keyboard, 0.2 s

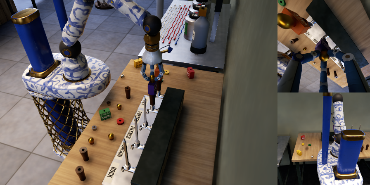R 38 635 838, 0 100 0, -4 0 -100, 23, tips 0 -19 146, 17 10 146, -17 9 147. Base. Camera 941, -3 66 75, 100 4 0

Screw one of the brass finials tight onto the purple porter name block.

> e1 x15
